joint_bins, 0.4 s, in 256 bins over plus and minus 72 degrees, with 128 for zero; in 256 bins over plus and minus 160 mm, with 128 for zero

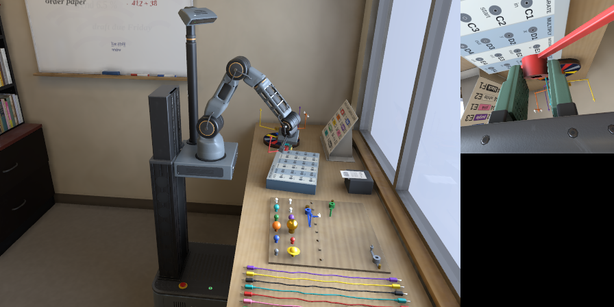R joints 8 19 119 39 55 62, 439 45 192, -3 52 -85, -99 9 9, 24. Torso joints 573. Base. Camera 359 -1688 896, -11 91 -40, 99 12 1

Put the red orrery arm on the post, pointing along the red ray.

102 127 126 145 126 121 0 128 128 128 128
